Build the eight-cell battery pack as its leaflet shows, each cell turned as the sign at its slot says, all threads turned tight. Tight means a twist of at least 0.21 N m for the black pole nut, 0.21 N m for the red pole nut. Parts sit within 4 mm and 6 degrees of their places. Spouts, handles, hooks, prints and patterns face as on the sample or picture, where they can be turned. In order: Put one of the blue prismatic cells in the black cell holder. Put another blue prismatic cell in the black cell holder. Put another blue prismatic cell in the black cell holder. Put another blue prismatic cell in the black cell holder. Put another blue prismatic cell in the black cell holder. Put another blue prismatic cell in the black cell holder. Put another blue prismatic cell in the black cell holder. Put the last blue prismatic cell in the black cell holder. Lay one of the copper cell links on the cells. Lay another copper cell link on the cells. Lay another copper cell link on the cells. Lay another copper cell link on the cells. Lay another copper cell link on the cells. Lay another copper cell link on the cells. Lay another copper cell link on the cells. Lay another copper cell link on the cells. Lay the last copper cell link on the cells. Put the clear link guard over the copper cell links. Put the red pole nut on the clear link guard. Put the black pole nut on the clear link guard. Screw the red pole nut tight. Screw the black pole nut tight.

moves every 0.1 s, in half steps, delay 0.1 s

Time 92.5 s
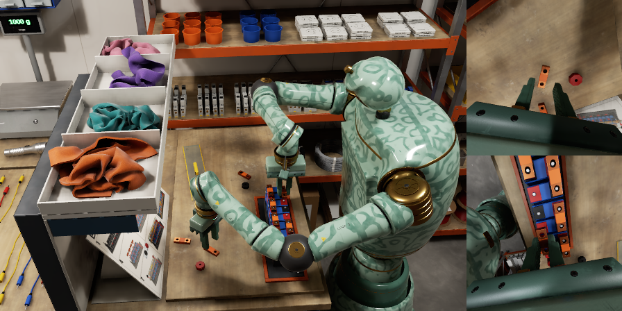C538 R537733506501600500400501493015e524685577 L480755474501600499441500419034e536717434

hold
R502506500 L502522502
R502512500 L504542502
R502514500500502500500 L504548502
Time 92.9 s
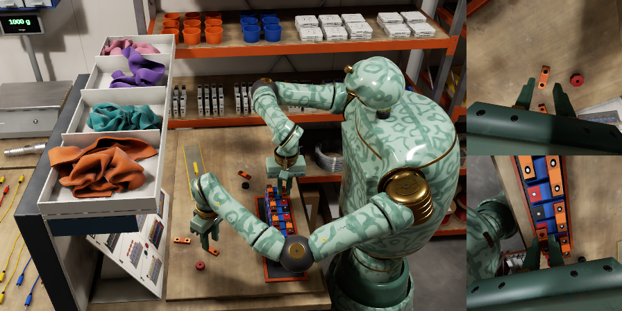C538 R537734506501600500400501493015e524685577 L480758475500600499441500419034e537718434

R500512502 L502536500
R502512502 L502520500
R502510500e498516500 L502508500500500500476
R500508500 L500502500
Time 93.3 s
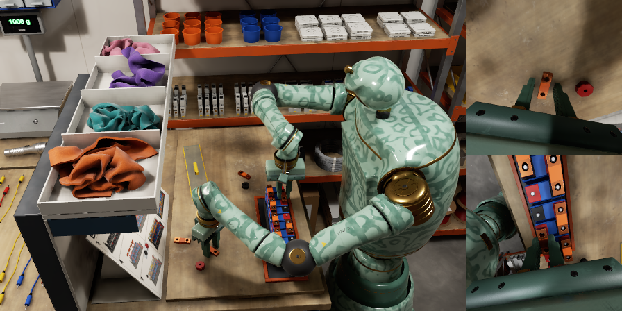C538 R537737506501600500400501494015e523687578 L480764475500600499441500419034e538723435

R500506500
hold
hold
L500500500500500500493
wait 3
R502500500500500500510
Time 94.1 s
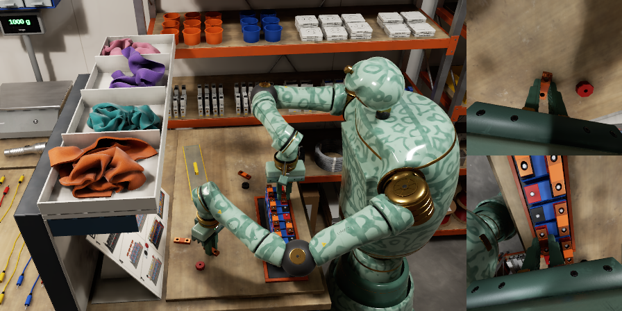C538 R537738506501600500400501494015e523689578 L480764475500600499441500420015e538723435

hold
R500498500
hold
hold
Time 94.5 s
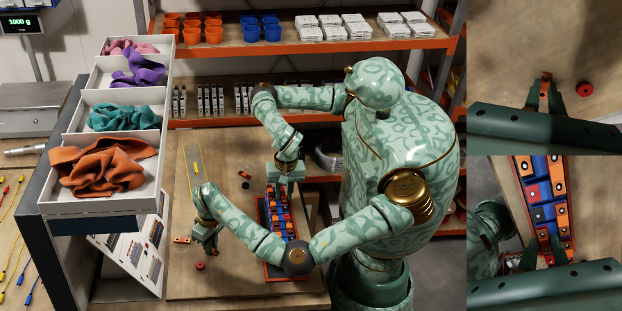C538 R537738506501600500400501494025e523689577 L480764475500600499441500419015e538723435

hold
R500486502500498500500 L504488500500502500500
R500466502 L506464502500504500500
R494446512500494500500 L524436508500510500500
R484436532500488500500 L552416516500522500500
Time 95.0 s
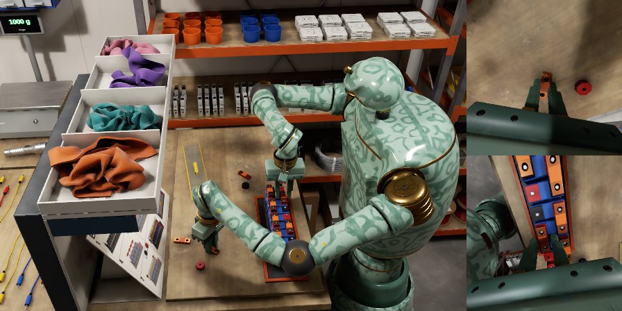C538 R536735507501600500400501493025e523687578 L481762475500600499440500420015e538722434

R471446560500478500509 L578410523500534500500
R457472586500468500500 L596414527500544498500e502432454
R447502604500460500500 L606424531500552496500e504430458
R445524608500456500500 L612434533500556496500e504426466
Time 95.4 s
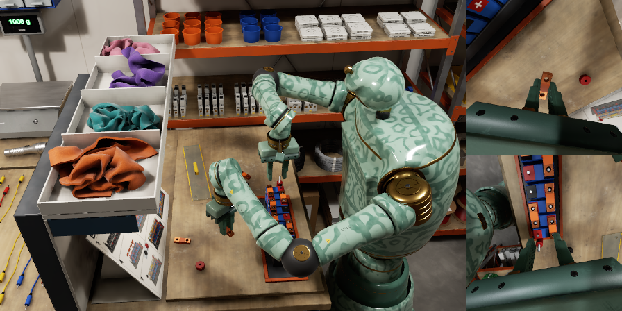C538 R530725518501600499402501478034e526680590 L494744479499600499424499435015e538711426

R447538606500454500500 L618442533500558498500e504434476
R449548602500454500500 L624450533500558498500e504440486
R451558600502456502500 L620466531500552496500e502450496
R451566598502458502500 L612486529498544496500
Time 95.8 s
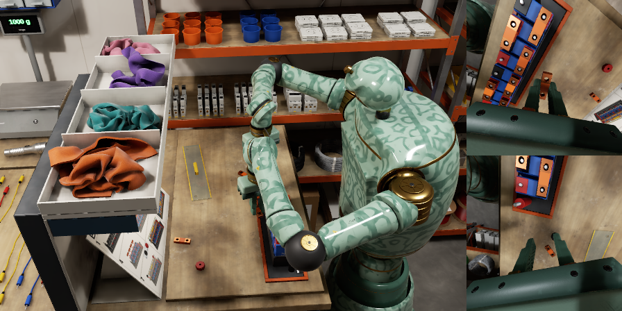C538 R519732539502600498415500448034e532682611 L518732486499600500404499470015e539698420

R455570588502464502500 L586508523500532498500
R461570576500472500500 L552524516500520498500
R472560556500480500500 L524524508500510498500
R484546534502488502500
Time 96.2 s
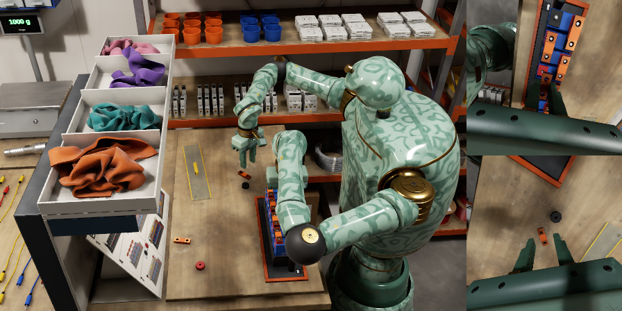C538 R509746558501600499431500428034e539688624 L535733490500600499400500494015e538695421

R492530516502494502500 L504502500
hold
R500502502
hold
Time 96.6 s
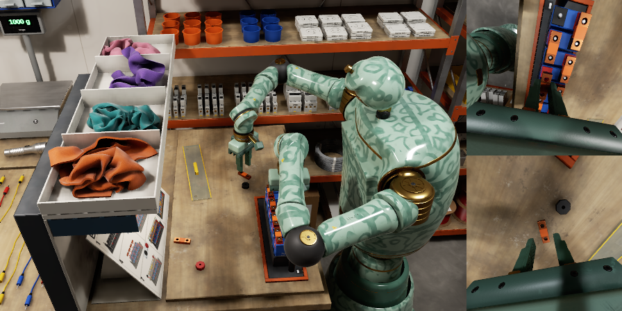C538 R507753562501600499435500424034e541691626 L536734491500600499400500496015e538697421

hold
R504522498 L500506500
R504542496 L500514500502500500500
R504546498 L500516500
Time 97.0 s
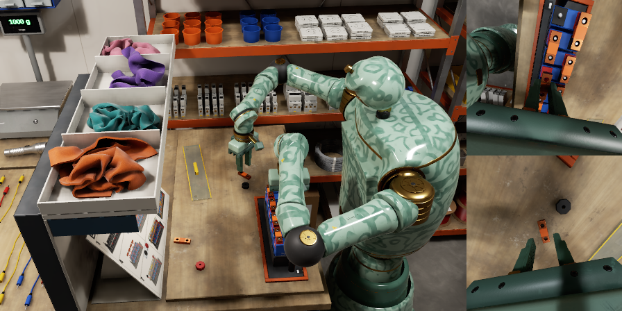C538 R507755562501600499435500424034e541692626 L536735491500600499400500496015e538697421

R500536498 L500512500
R502522500 L502510500
R502510500500500500476 L502510500
L502508500
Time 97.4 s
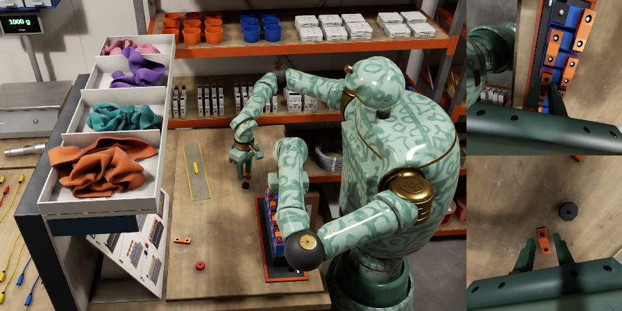C538 R507763562501600499435500424034e540696626 L536738491500600500400500496015e539700421

L500506500
hold
hold
R500500500500500500493 L502500500
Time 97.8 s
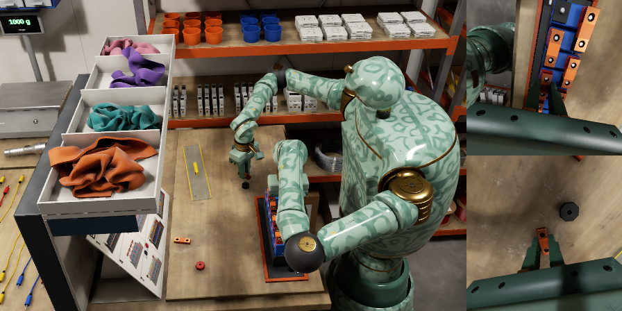C538 R507763562501600499435500424015e540696626 L536739491500600500400500496015e539702421

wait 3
R502478498 L500500500500500500510
R506452494500504500500 L500498500
R516424476500514502500
R532410456500526500500 L502494500
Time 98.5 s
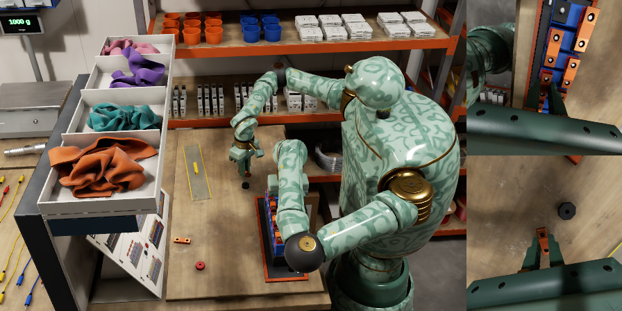C538 R508758562501600499434500425015e540694626 L536739491500600500400500496015e539702421

R543406438500536500500 L498478498500498500500
R549412428500544498500 L488462498500494500500
R555420420500550498500 L452462496502480500500
R559428415500554498500 L416470495506464500509
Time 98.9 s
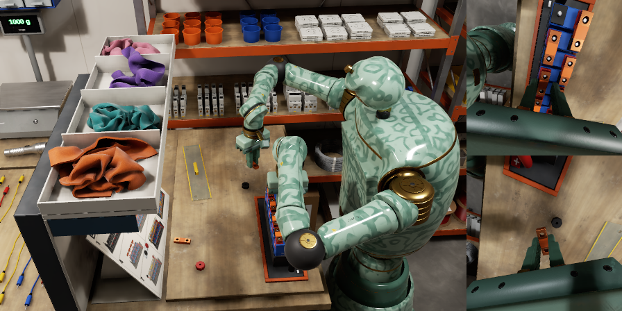C538 R516740550500600499418500443015e537687620 L535735491500600500400500494025e538698421

R561438409500554500500 L386488491508448502500
R561448407500552500500 L372504491508438504500
R559468415498544500500 L366518491508430506500e490530520
R551492430498534498500e477502428 L366526491510426508500
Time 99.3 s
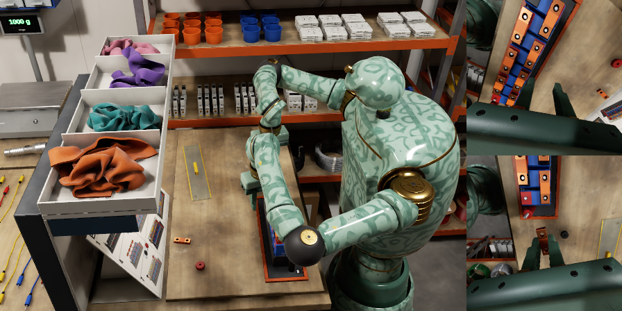C538 R528727532500600500403500477015e529681604 L514732489500600504408501461034e538697422

R534514456498522498500 L368534491508424510500
R518524476 L366536489506424512500
R506520492500504500500 L368542489506426512500
R502508498500502500500 L372546489504432512500
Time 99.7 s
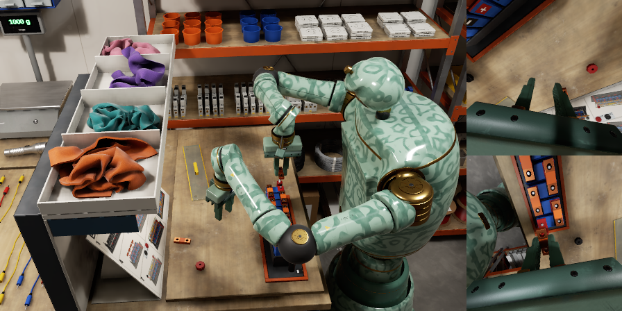C538 R536728522501600500400501495015e526683593 L486739487491599507440500420034e535702429

L384550489502442510500
L400552491502454510500
L430548493500470508500
L460538494498482506500
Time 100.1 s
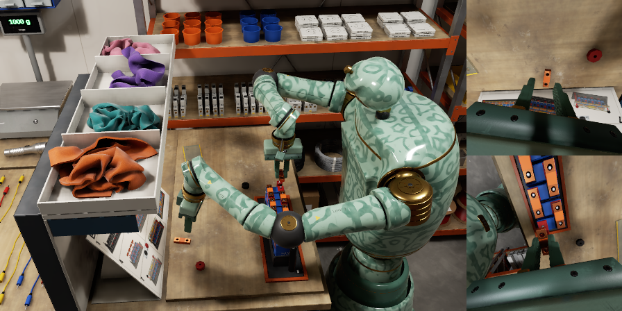C538 R536729522501600500400501496015e526684593 L462749485484599504478500402034e531705444

L482522498
L494508500500498504500
hold
hold
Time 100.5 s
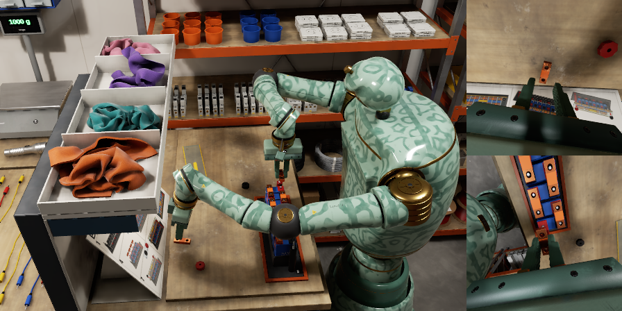C538 R536729522501600500400501495015e526684593 L457754484481598502486499401034e531706450

R500506502 L504522500
R500510502498498500500 L504544502
R500514502 L504548502
R500514500 L502536502
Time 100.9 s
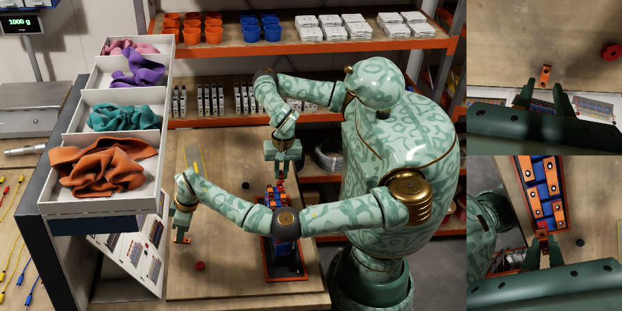C538 R536730522501600499400501495015e525685593 L457759484481598502486499401034e531709449

R502518500 L502520500
R502522500 L502508500500500500476
R500524500
R500520500
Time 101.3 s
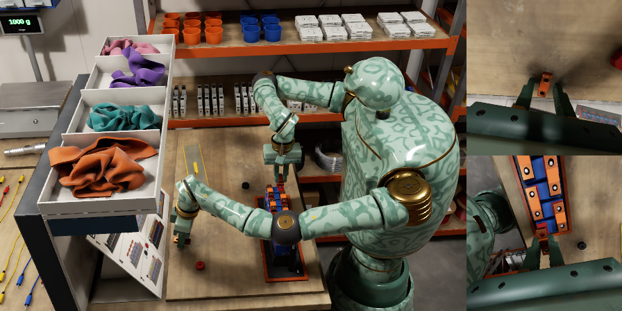C538 R536734522501600499400501495015e525688594 L457764484481598502486499401023e532712450

R502514500 L500500500
R502510500
L500500500500500500493
hold
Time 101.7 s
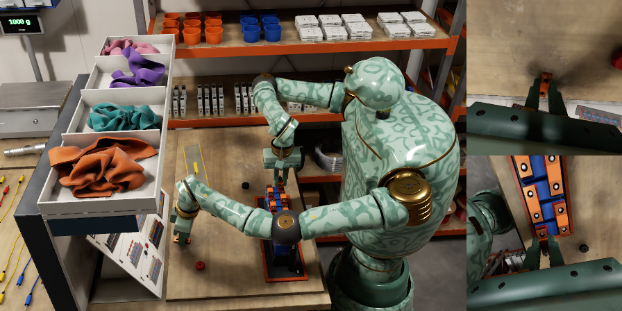C538 R536738522501600499400501495015e525690594 L457764484481598502486499401015e532712450

hold
R500500500500500500510 L504484498500498500500
L512466496500494500500
R502498500 L538450488500482500500
R502492500 L568444479500466500500e513486418
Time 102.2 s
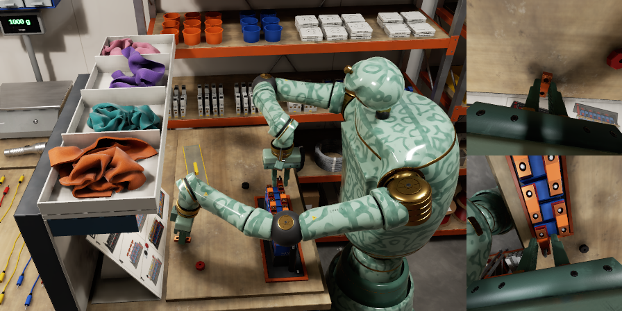C538 R535738522501600499400501495025e525690594 L458761484481598502488499401015e532711448

R500476500 L594442469500450500500e519474404
R492458504 L608442467500438498500
R466450522 L614444465500428496500
R438454543500498500507 L614448465500424496500
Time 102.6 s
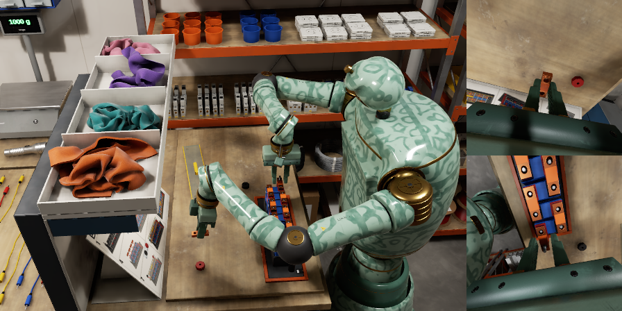C538 R535734522501600499400501495025e526687594 L475749478479598495520500402015e536706430

R413470559500496500500 L612452465500420496500
R401490567500494500500 L612456465500420496500
R395506571500494502500 L614458465500420496500
R395516571502494502500 L616458465500420496500
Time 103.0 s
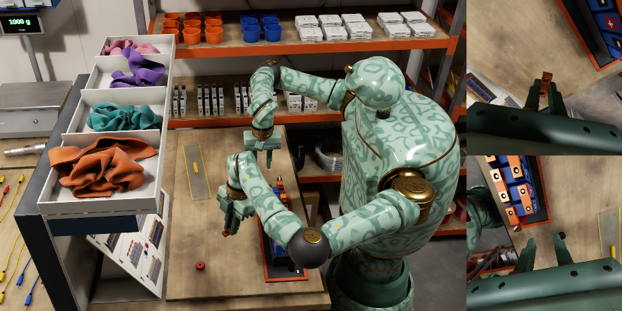C538 R518727533502600498400501492032e529682605 L498739471485598486569500427015e541691416

R395524571502492502500 L620458465500420496500
R395530571502492502500 L620462463500424496500
R397534571502494502500 L614470465500434498500
R397538569500494502500 L602480471498446498500
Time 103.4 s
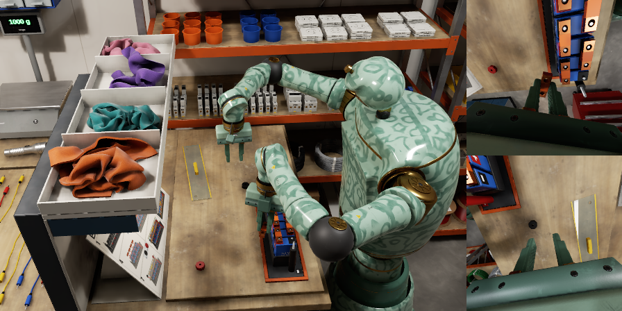C538 R496732547502600498401501487032e532682610 L521731464494598481597500475015e550675407

R399544567500494502500 L576496479498464496500
R401548567502494502500 L548508488500478496500
R410552559502494502500 L522510494
R424552549 L508504498500496500500
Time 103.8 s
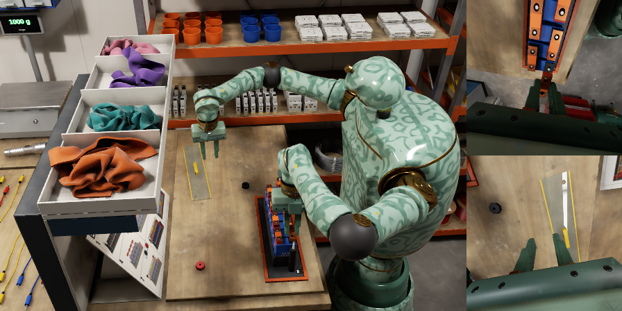C538 R475740561502600498402501483032e530686608 L537729460501598480600500502015e558669402

R448546534 L502498500
R470536520502498504500
R488522508
hold
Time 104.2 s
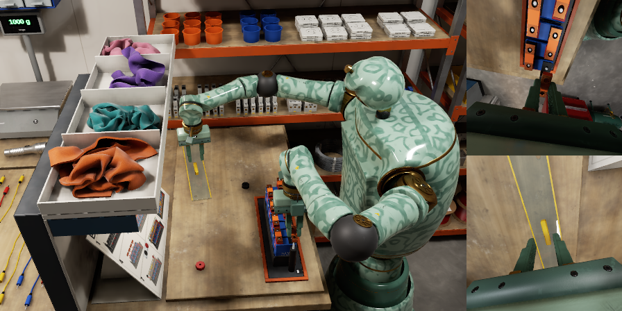C538 R463750568501600498402501481032e527691602 L538730459501598480600499504015e558669402

R500500498500500500500
hold
hold
hold
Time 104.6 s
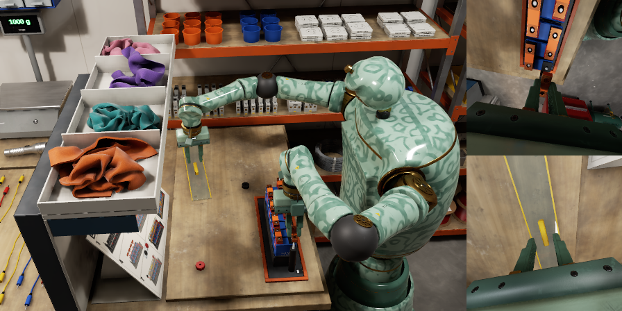C538 R462751568501600498402500480032e527692601 L538730459501598480600499504015e558669402

hold
R502498500
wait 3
R502524500 L502506500502500500500
R502546502 L500512500504500500500
R502552502 L500514500
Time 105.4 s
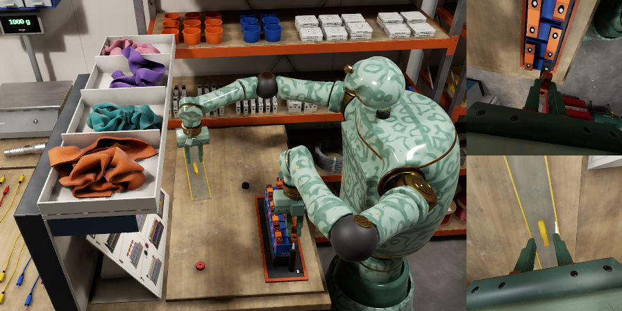C538 R463752568501600498402500480032e527693601 L538730459501598480600499504015e558669402

R500538502 L500514500
R500520500 L502518500
R502508500500500502476 L502522500
L502522500
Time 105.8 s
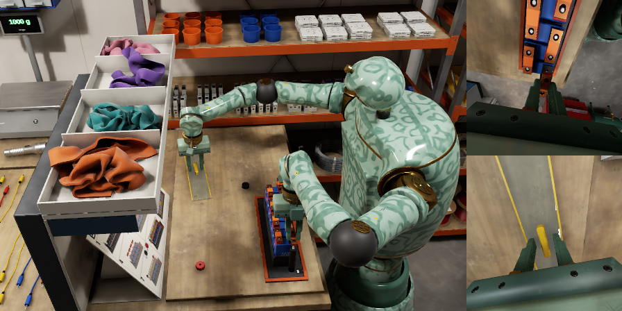C538 R463761569501600498402501481032e527698601 L538734459502598481600499504015e558672401

L502520500
R500500500500500500495 L502516500
L502512500
hold
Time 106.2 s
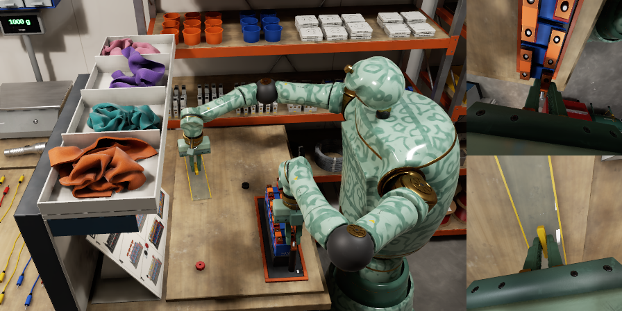C538 R463761569500600498402500481012e527698601 L538738459502598481600499504015e557675401

hold
L500502500500500500510
hold
L500500500
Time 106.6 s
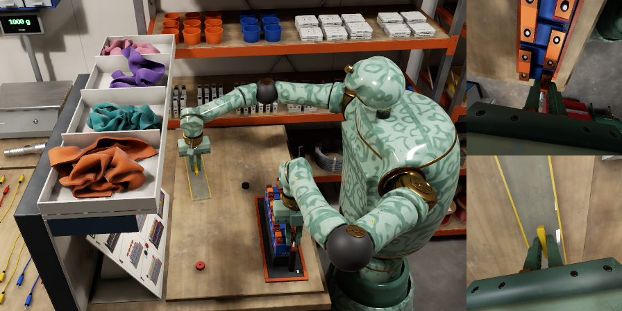C538 R463761569500600498402500481012e527698601 L538739459501598481600499504017e556675401

hold
R500496500
R502476500500498500500
R504450498500492500500 L500494500
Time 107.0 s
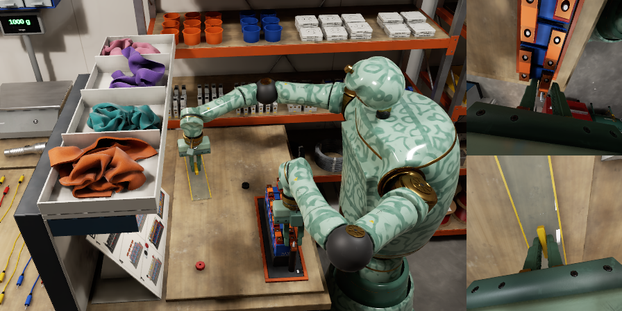C538 R463761569500600498402500481012e527698601 L538739459501598481600499504025e556675401

R516420486500478500500 L500478500
R530400468500462500500 L496462500502498500500
R546400450500444500500 L474454500502494500500
R557410436500432498500 L446458500504490500521
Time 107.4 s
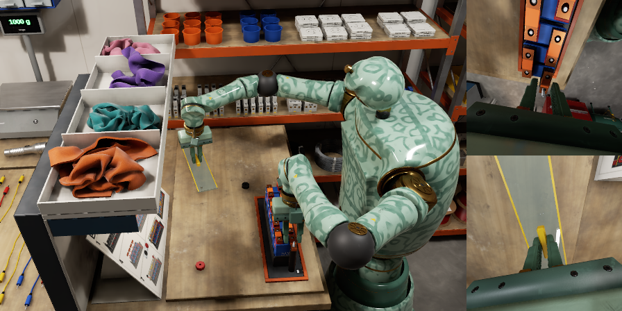C538 R465747566500600498406500466012e528689603 L538735459502598481600499504025e557672401

R563428429500426498500 L414478501506486500500
R563442427500422498500 L394500499508482502500
R563454429500422498500 L386520499510478502500
R561460429498420500500 L384532501510478504500
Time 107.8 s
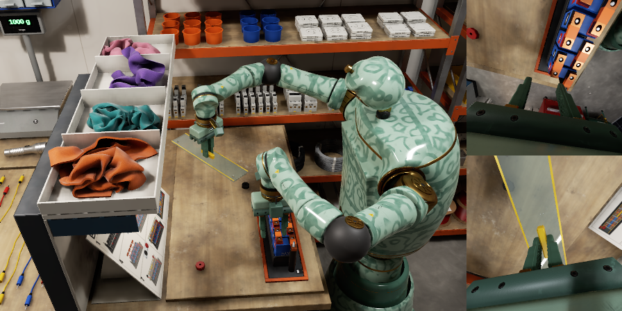C538 R478731552501600499435500424012e530679603 L522730459503599486599499514046e554672404

R559466431498420500500 L386542501510478506500
R559470431500420500500 L388548501510476506500
R559474433500422500500 L390552499510476506500
R559478433500422498500 L392556499508478506500
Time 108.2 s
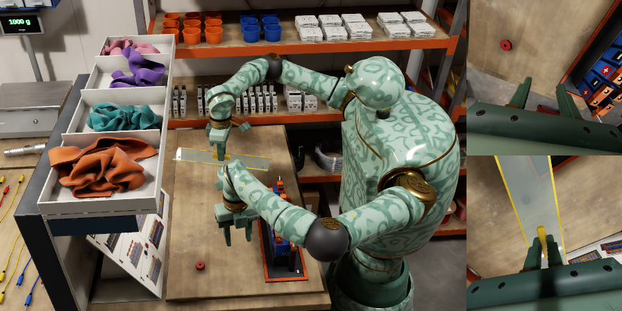C538 R490724538500600499488499401012e530673599 L498738459504600493595498530046e546680411

R557482433500422498500 L404554501506482506500
R559484433500422500500 L418552501506488506500
R561486431498422500500 L442542501504492506500
R563488431498422500500 L466532500502494504500
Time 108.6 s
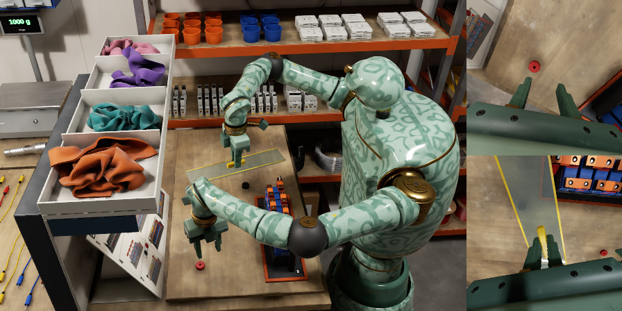C538 R502721525501600500544499410012e529669592 L478749459502600499591499542046e538689422

R563490429500422500500 L484518500
R565494427500422500500
R569500421500422500500
R573506417498422500500
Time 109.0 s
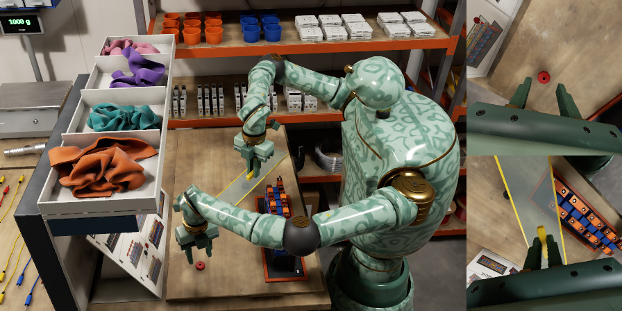C538 R515719510501600500585499448012e529665581 L473754459501600500590499545046e536693426

R571516421500430500500 L502498500
R565526429500442500500
R546532452500462498500
R526530474498478498500
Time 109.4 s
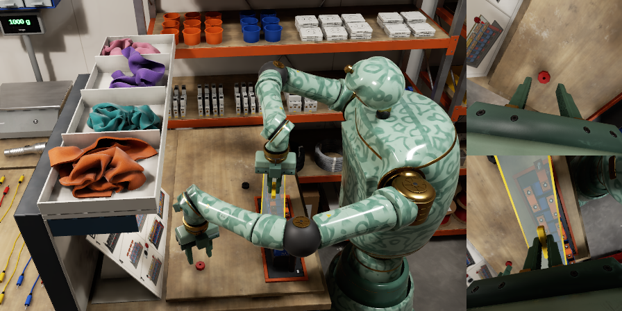C538 R530723494501600500600499496012e529666566 L473754459501600499590500544046e536693425

R510518492
R504506498
hold
hold
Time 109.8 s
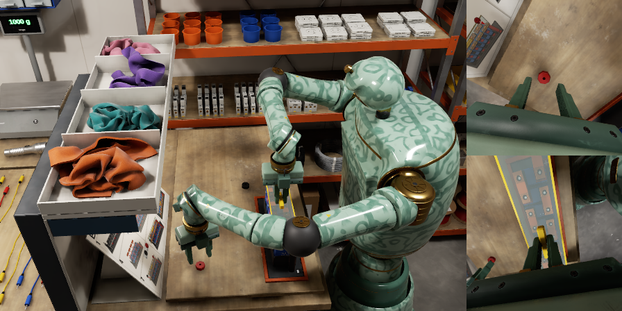C538 R533727490502600500600498506012e529668563 L473754459501600499590500544046e536693425

hold
R500506502500498500500 L500522500
R500512502 L500544500500498500500
R500514502 L500550500
R500512500 L500536500
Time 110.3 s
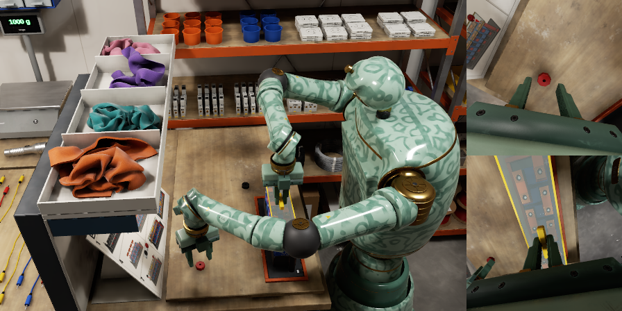C538 R533728491502600500600498507012e529669563 L473758459501600499589500545046e536695426

R502512500 L502520502
R502514500 L502508502500500502474
R502514500
R502512500 L502500500500500500500
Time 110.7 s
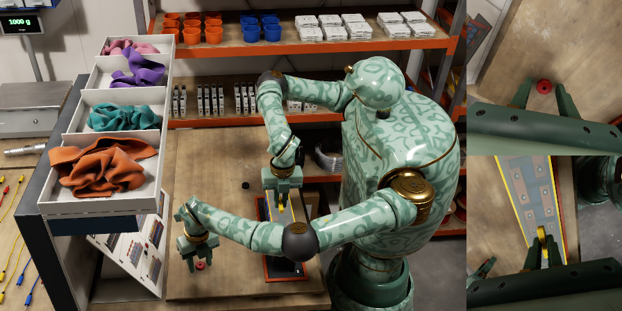C538 R533732491502600500600498507012e528671563 L473764459500600499589500545029e536698426

R502508500
R502506500
L500500500500500500492
hold
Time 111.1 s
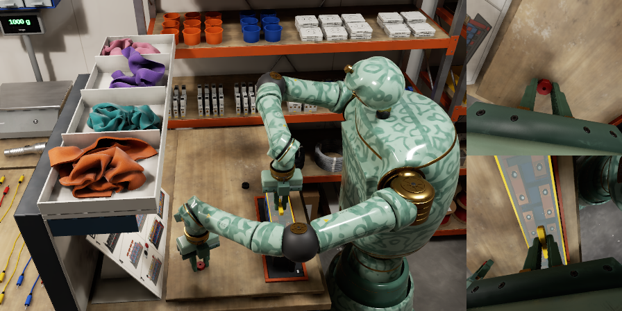C538 R533734491502600500600498506012e528672563 L473764459500600499589500545025e536698426

hold
hold
R500500500500500500517
hold
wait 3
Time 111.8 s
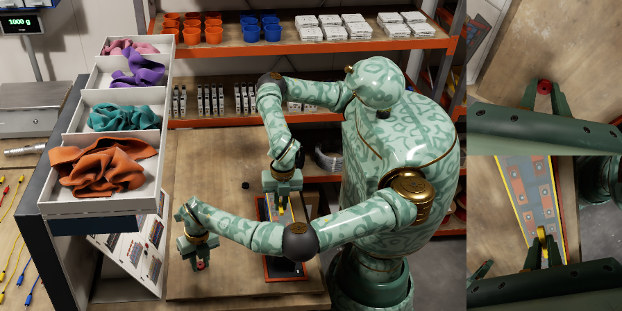C538 R533734491502600500600498506014e528672563 L473764459500600499589500545025e536698426

hold
hold
R502496500
R500486502
R496468506
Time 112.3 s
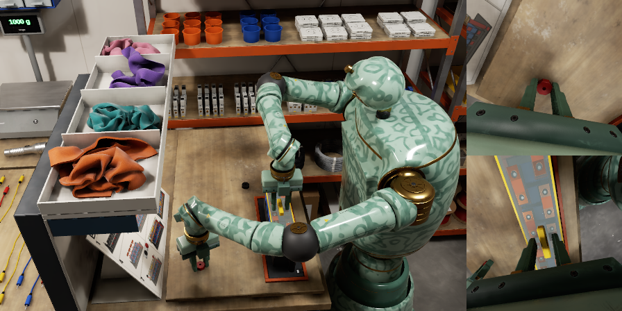C538 R533734491502600500600498506029e528672563 L473764459501600499589500545025e536698426

R478454524
R452450552e500478554
R429458577500500500517 L502492502
R417470593 L506476506
